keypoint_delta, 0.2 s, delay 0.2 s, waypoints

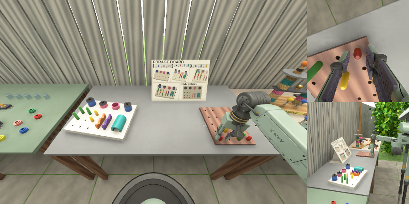R 359 502 285, 0 100 0, -94 0 34, 33. Base. Head 0 42. Camera 553, 0 67 74, 100 0 0

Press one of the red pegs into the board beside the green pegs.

R500511499470500513532500491 B500500500 E501500
